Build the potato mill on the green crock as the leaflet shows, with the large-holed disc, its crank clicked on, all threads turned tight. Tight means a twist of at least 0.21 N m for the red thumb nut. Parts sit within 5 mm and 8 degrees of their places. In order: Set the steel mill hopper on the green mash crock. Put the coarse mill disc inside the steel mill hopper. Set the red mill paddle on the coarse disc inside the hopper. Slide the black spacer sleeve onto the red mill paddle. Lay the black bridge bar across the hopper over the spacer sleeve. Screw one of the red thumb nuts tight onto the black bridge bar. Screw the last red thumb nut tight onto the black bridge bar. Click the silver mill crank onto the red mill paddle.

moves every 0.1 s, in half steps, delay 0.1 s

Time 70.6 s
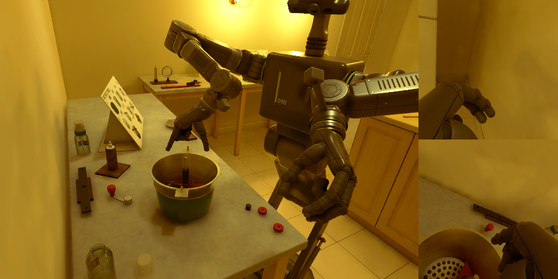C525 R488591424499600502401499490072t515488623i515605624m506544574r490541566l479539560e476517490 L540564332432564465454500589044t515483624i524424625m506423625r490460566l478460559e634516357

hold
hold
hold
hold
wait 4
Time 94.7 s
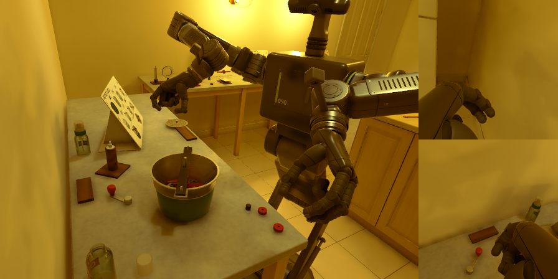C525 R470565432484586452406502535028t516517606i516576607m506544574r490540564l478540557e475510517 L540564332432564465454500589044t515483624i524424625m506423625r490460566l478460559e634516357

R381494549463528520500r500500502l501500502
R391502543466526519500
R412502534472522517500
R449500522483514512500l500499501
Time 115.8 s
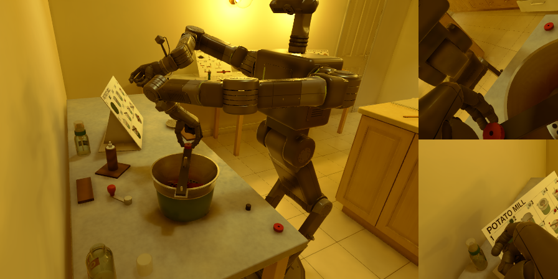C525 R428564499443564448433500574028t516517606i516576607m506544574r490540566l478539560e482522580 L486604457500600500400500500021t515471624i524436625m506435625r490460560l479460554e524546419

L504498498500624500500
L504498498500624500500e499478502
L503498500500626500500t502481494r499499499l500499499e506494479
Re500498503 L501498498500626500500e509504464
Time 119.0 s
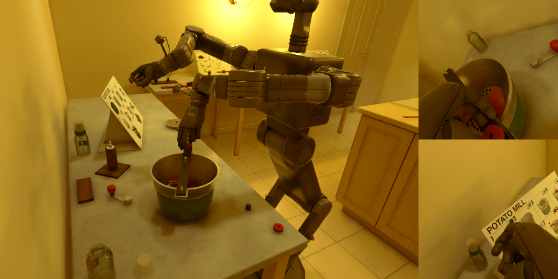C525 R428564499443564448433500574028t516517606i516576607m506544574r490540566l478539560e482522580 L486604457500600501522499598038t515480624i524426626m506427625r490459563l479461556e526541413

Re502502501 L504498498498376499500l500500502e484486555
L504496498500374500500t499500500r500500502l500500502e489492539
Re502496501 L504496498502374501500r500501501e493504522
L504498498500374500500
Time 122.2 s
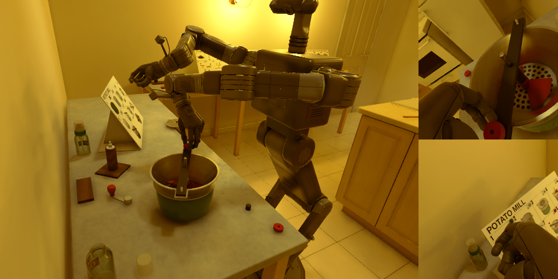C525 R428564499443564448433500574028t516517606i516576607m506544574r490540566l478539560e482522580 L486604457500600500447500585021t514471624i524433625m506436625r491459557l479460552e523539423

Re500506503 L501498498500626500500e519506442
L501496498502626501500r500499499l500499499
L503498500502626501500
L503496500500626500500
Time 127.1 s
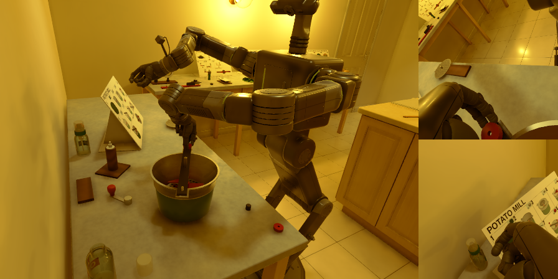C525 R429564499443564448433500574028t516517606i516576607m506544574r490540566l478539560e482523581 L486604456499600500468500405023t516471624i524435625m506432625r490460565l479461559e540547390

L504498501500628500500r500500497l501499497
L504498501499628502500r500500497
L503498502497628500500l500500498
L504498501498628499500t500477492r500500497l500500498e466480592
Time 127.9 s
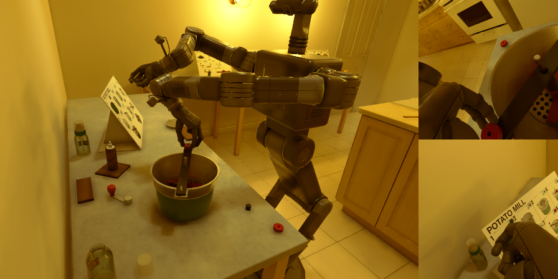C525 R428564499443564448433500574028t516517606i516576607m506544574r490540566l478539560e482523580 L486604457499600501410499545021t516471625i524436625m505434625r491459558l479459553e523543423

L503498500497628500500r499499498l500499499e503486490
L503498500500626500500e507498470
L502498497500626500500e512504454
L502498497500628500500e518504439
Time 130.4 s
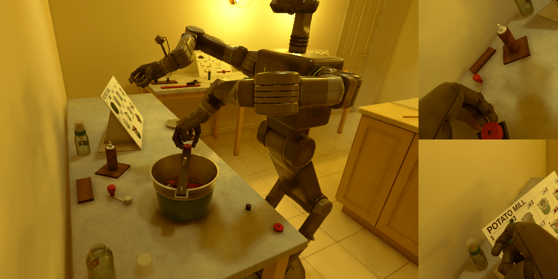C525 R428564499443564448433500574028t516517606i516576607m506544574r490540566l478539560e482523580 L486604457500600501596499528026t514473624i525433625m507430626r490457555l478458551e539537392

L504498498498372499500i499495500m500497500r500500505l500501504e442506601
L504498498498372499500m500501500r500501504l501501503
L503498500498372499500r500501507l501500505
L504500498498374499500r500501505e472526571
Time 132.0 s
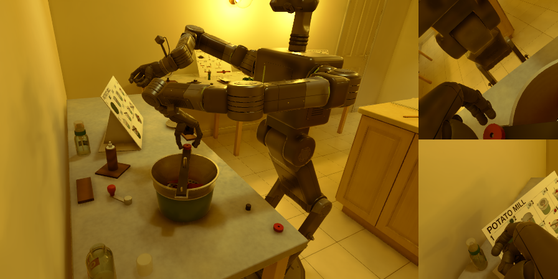C525 R428564499443564448433500574028t516517606i516576607m506544574r490540566l478539560e482521580 L486604457500600500415500447038t515480624i524427625m507427625r490460566l478461559e528548408

L504498501500376503500t500495500i500505500m500505500
L504498501500378503500i500505500m500505500
L504494501503412502500t500495500i500505500m500505500
L504496501503458502500t500496500i500505500m500506500
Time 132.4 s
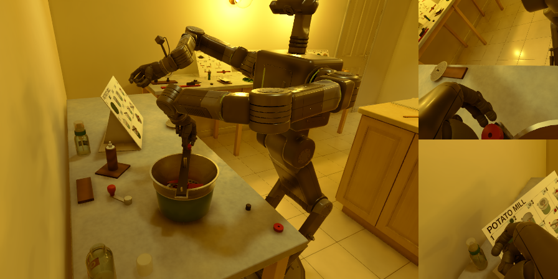C525 R428564499443564448433500574028t516517606i516576607m506544574r490540566l478539560e482523581 L486604457501600499484499401030t515476624i524431625m507431626r490460566l478461559e541546389

Lt500499500i500505500m500506500
L502500501499502502500t500501500i500505500m500503500
L503500500499540502500i500505500m500500499
L504498498499584502500i500505500
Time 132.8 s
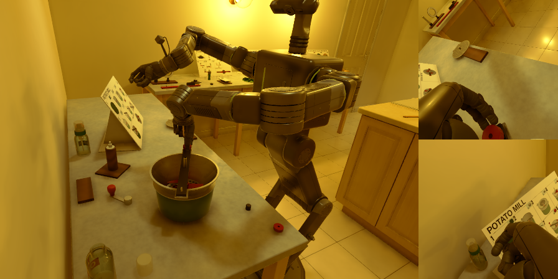C525 R428564499443564448433500574028t516517606i516576607m506544574r490540566l478539560e482523581 L486604457500600500503500400024t515476625i524437626m507436626r490460566l478461559e544544386

L504498498500616500500t500496499i500501499m500503499
L501498498500628500500t501488497i499504498m499507498r500500499l501500499
L500498500500630500500t501480495i498508497m499510497r500500497l501500497
L502498501498628499500t500477493i498511496m499510496
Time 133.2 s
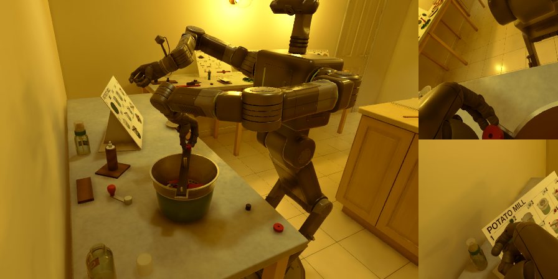C525 R428564499443564448433500574028t516517606i516576607m506544574r490540566l478539560e482523580 L486604456499600500440500420023t516475624i524438625m506436625r490460566l479461559e533548399

L504498501497626500500m500510496r500500497l501500497
L504498501497626500500r500500497
L503496500499626502500l500500498
L503496500499630502500t499479493r500500497l500500498
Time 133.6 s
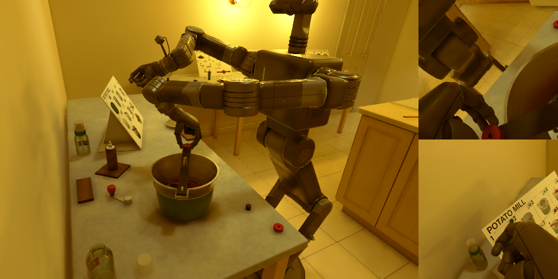C525 R428564499443564448433500574028t516517606i516576607m506544574r490540566l478539560e482522580 L486604456500600501400500492020t517474624i523439625m506437625r490460562l479461556e525546418

L504498501499628502500
L504498501497628500500t498479494r500499497l500499498
L503498502497628500500e500484493
L502496501498628499500e508492473
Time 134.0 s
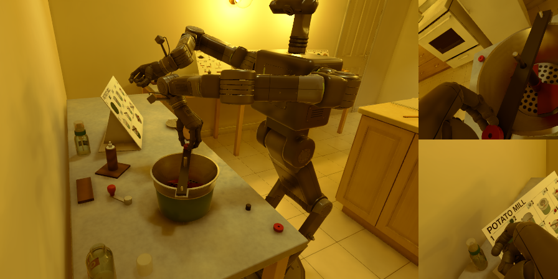C525 R428564499443564448433500574028t516517606i516576607m506544574r490540566l478539560e482522580 L486604456500600501428499570020t516473624i524439625m506437625r490460559l479460553e523541423

L502498501500628500500r500499498l500499498e512500454
L503498500500628503500e517504440
L503496500500628503500
L503498500500628503500i499509497r499498499l500499500
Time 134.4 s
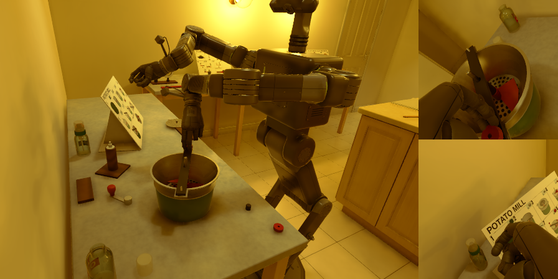C525 R428563499443564448433500574028t516517606i516576607m506544574r490540566l478539560e482522580 L486604457500600500506500600020t515473624i524440625m506437625r490458556l478459551e525540416

L504496498500628500500
L504498498500626500500e551478411
L504498498499628502500
L504498498500626503500
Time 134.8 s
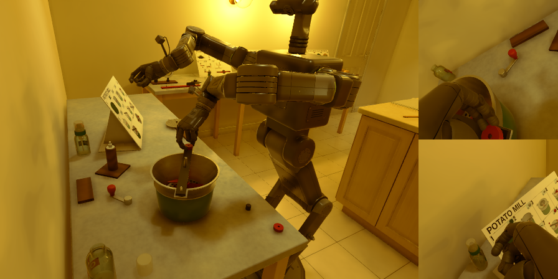C525 R429563499443564448433500574028t516517606i516576607m506544574r490540566l478539560e482522580 L486604457501600500579499561020t515474624i524440625m507437625r490457556l478458551e533535401

L504496498502624501500
L505498496502616501500
L502496497502590501500
L501496496503548502500
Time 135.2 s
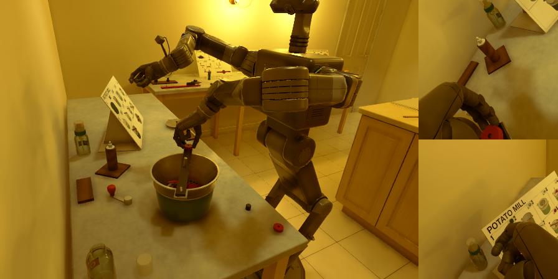C525 R428564499443564448433500574028t516517606i516576607m506544574r490540566l478539560e482522580 L486605457501600499599499483020t515474624i524440625m507437625r490457556l478458551e545533385

L500496497
L500496497502502501500
hold
Lt501484495i498506498m499508496
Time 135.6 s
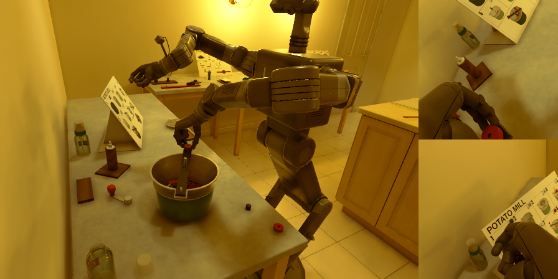C525 R428564499443564448433500574028t516517606i516576607m506544574r490540566l478539560e482522580 L486604457500600500593500462020t515474624i524440625m507437625r490457556l478458551e548532383

Lt500494499i499502499m500503499
L504498498500492500500t500501500i500499500m500499500
L502498497500456500500t500502500e486530509
L504498495501414498500t500502500i500499500m500499500
L502498497501388498500t500502500i500498500m500498500
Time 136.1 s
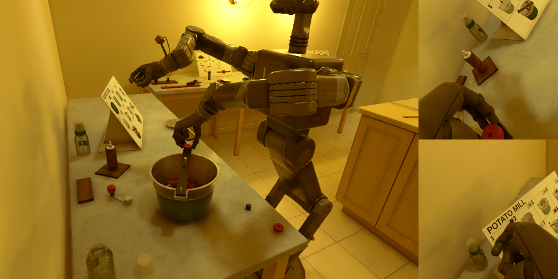C525 R428564499443564448433500574028t516517606i516576607m506544574r490540566l478539560e482522580 L486605457500600500598500479024t515475624i524438625m507435625r490457556l478458551e547534383

L501496498500384500500t500505500i500493500m500495500r500501501l500501501
L501498498499382502500t500507500i500488500m500491500r500501502l500500503
L501498498499384502500t500505500i500491500m500493500r500502506l500501504e437508591
L503498500498382499500t500501500r500501504l501502506
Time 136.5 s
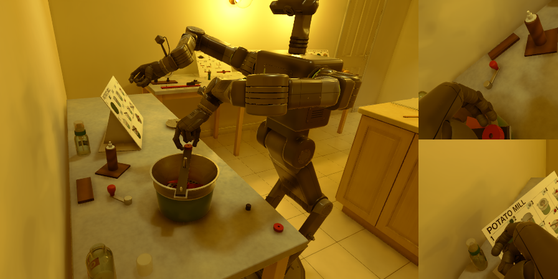C525 R428564499443564448433500574028t516517606i516576607m506544574r490540566l478539560e483523581 L486604456499600501584500554038t515481624i524428625m507427626r490458558l478458553e536538395

L503498500498384499500i499499500r500501506l501502503e453500590
L504500498500382497500r500501505l500500502
L504498498500382500500r500501503l500500502
L506500499500382500500r500500502e477522560
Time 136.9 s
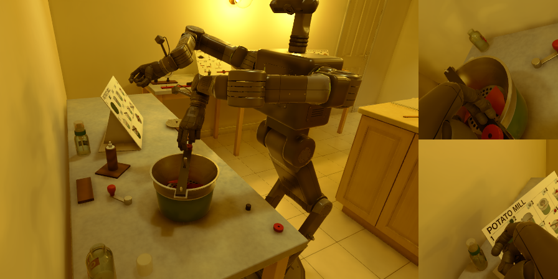C525 R428564499443564448433500574028t516517606i516576607m506544574r490540566l478539560e482522580 L486604456500600500521500598041t515481624i524425625m507425626r490460565l478460557e527540411

L504500498500384500500e481494556
Re500502500 L502498497500384500500e486484549
L501496498500384500500l501501501e491492536
L503496500500384500500
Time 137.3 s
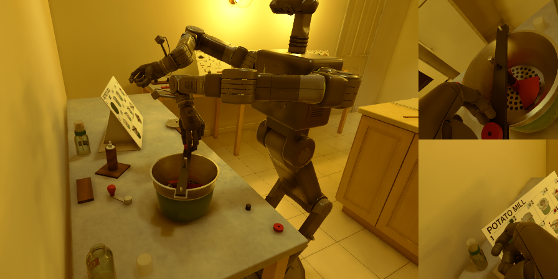C525 R428564499443564448433500574028t516517606i516576607m506544574r490540566l478539560e482522580 L486604456500600500445500584041t515481624i523425625m507425626r490460566l478460559e523541422

L504498498500390500500e498520503
Re502504504 L504500498500428500500
L504498498500468500500
hold
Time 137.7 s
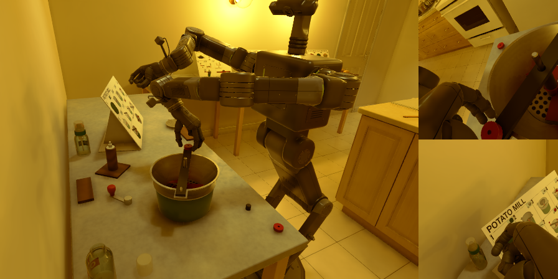C525 R428564499443564448433500574028t516517606i516576607m506544574r490540566l478539560e482523580 L486604456500600500407500537041t515481624i523425625m507425626r490460566l479461560e523544423

hold
hold
L504498501t500495500i500505500m500506500
L507498500
Lt500495500i500505500m500506500
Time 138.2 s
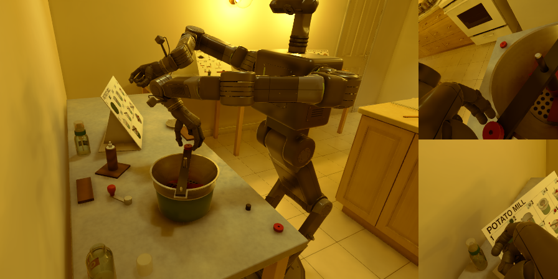C525 R428564499443564448433500574028t516517606i516576607m506544574r490540566l478539560e482522580 L486604456500600500407500536038t515480624i523427625m507427626r490460566l479461560e523543423

Lt500496500i500505500m500506500
Lt500496500i500505500m500506500
L503498500500506500500t500496500i500505500m500506500
L503498500500534500500t500501500i500505500m500501500
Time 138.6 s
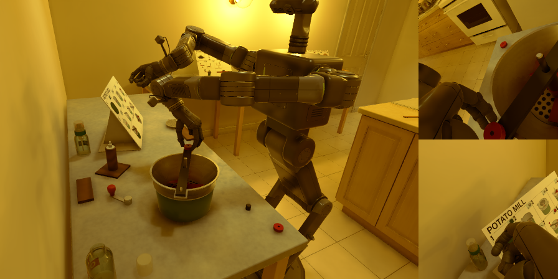C525 R428564499443564448433500574028t516517606i516576607m506544574r490540566l478539560e482522580 L487604456500600500407500536026t515475625i523433625m507435626r490460566l479461560e523543423

L503498500502566501500t501494498i500502499m499504498
L503498500500586500500t501485496i499506498m499507497r500500498l500500498e499484504
L503498500499592502500t502476493i499510497m499511496r500500497l501500497e502488494
Re500500500 L501498498499592502500t501480494m500509496e504500485
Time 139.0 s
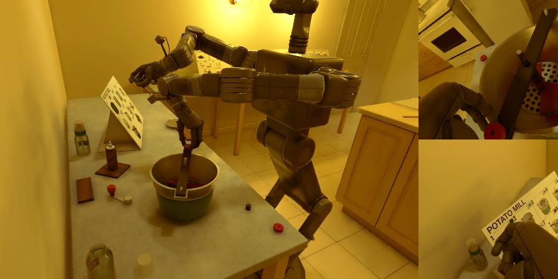C525 R428564499443564448433500574028t516517606i516576607m506544574r490540566l478539560e482522580 L487604457500600500425500566022t515473624i524435625m506437625r490460566l479461559e523541424

L501496498500592500500t500485496i499509497m500507497r500500497l501499497
L501498498500590500500r500500497e507502470
L503498500500586500500l500500498e509504464
L504496501500558500500r500500497l500500498
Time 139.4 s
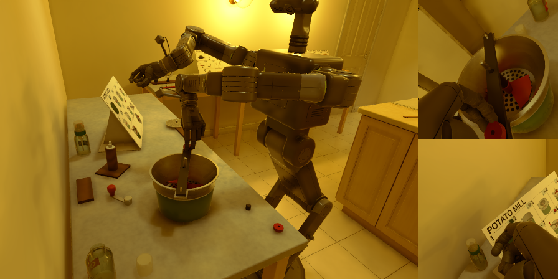C525 R428564499443564448433500574028t516517606i516576607m506544574r490540566l478539560e482522580 L486604457500600500471500596020t516472624i524435625m506438625r490460562l479460556e524539420

hold
Lt499484495r500499497l500499498
Lt499481494i498511497m500508497l500499498
Lt499479493i498512496m500509496r500499498
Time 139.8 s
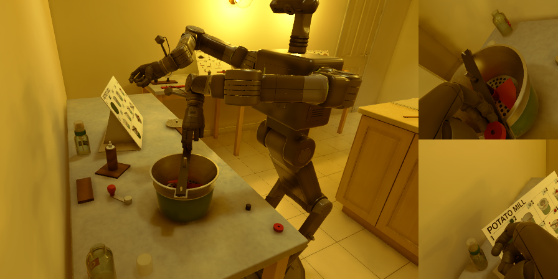C525 R428564499443564448433500574028t516517606i516576607m506544574r490540566l478539560e482522580 L487604457500600500503500600020t516472624i524435625m506438625r490460559l479460553e525540416

Lt499478492i498513496r500499498l500499499
L504498498500508500500l500499499
L501498498502548501500r499499499e509496474
L501496498502584501500e518470459
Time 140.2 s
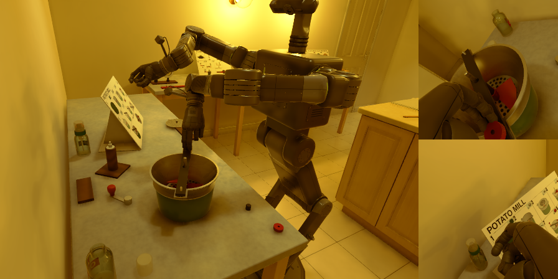C525 R428564499443564448433500574028t516517606i516576607m506544574r490540566l478539560e482522580 L487605457500600500504500600020t516471624i523435625m506438625r490458556l478459551e525540416

L503496500500572500500
L503496500500534500500
hold
Lt497479493r500499500
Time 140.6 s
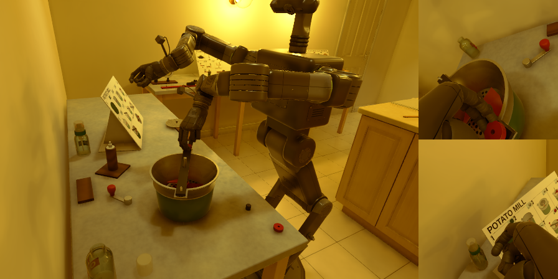C525 R429563498443564448433500574028t516517606i516576607m506544574r490540566l478539560e482522580 L487605457500600500544500590020t517471624i523434625m506438625r490458556l478458551e528536410

L503496500
L503496500499516502500
L503496500499544502500
L503496500500552500500
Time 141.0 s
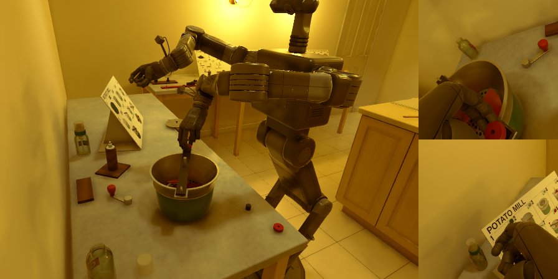C525 R428564499443564448433500574028t516517606i516576607m506544574r490540566l478539560e482522580 L487605457500600500546500589020t517471624i523434625m506438625r490457556l478458551e528536410

L503496500502534501500t496479493
hold
L502496501500502500500t494479493
hold
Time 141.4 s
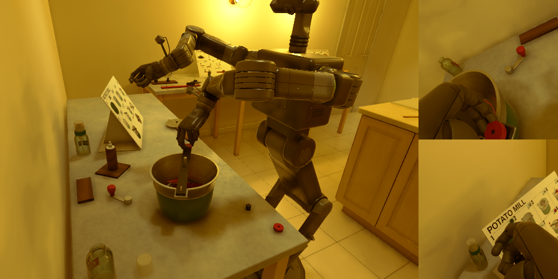C525 R429564498443564448433500574028t516517606i516576607m506544574r490540566l478539560e482522580 L487605457500600500566500576020t518471624i523434625m506439625r490457556l478458551e530534405

hold
L503496500502530501500
L503496500502554501500
L504496501502548501500t494479493
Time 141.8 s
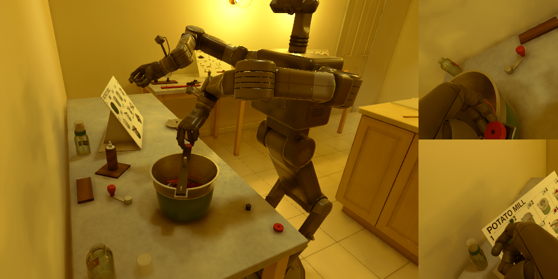C525 R428564499443564448433500574028t516517606i516576607m506544574r490540566l478539560e482522580 L487605457500600500566500575020t517471624i523434625m506438625r490457556l478458551e531533404

L503496502500522500500
Lt493479492m501507497
hold
hold
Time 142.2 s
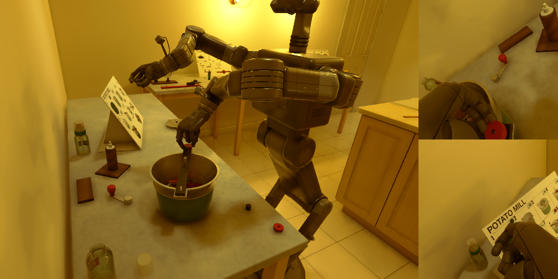C525 R429564498443564448433500574028t516517606i516576607m506544574r490540566l478539560e482522580 L487605456500600500582500557020t517471624i523434625m506439625r490457556l478458551e534532400

Lt496489497i500507498m500504499
Lt501500500i499500500m499500500
Lt500501500i500499500m500499500
L502498501502494501500t500502500i500499500m500498500
L502498501502454501500t499502500i500498500m500498500
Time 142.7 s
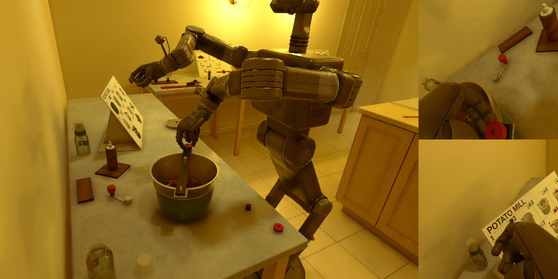C525 R428564499443564448433500574028t516517606i516576607m506544574r490540566l478539560e482522580 L487604456500600500582500557022t517473624i523433626m505438625r490457556l478458551e534532400

L502498501500418500500t500502500i500498500m500497500
L502498501500430500500t499507500i500492500m500489500r500501502l501502502
L503498500498466499500i501495500m501489499r500502506l501503503
L505498496m501493500r500500505l500502505
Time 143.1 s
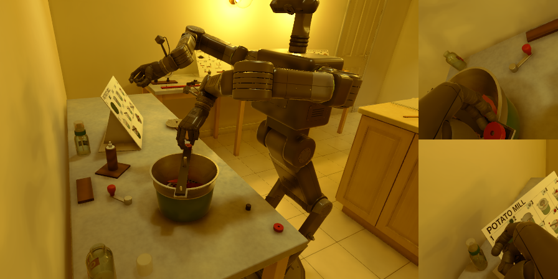C525 R428564499443564448433500574028t516517606i516576607m506544574r490540566l478539560e482522580 L486604457500600500556500583031t516476624i523429626m506433625r490458557l478459551e529534408

Lr500500503l500501504
Lt499500500r500500502
Lr500500502l501500502
Lt500497500i500504500m500503500r500501504l501500503
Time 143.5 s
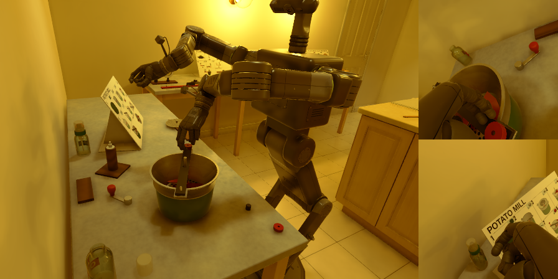C525 R429564498443564448433500574028t516517606i516576607m506544574r490540566l478539560e482522580 L487604457500600500553500585041t515481624i524426626m507425625r490459562l478461556e529535408

Lt500495500i500506500m500505500
L500500500i500506500m500505500
Lt500496500i500506500m500505500
Lt500496500i500506500m500505500
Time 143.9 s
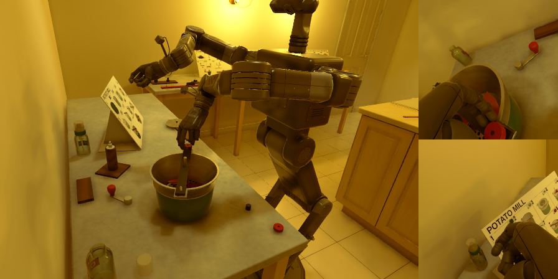C525 R428564499443564448433500574028t516517606i516576607m506544574r490540566l478539560e482522580 L486604457500600500553500585031t515477624i524431626m507430625r490460566l479461559e529535408

Lt500496500i500506500m500505500
L503496500502504501500t500501500i500506500m500505500
L503496500502524501500i500501499m500505500
L503498500500546500500t500497500i500504499m500501500
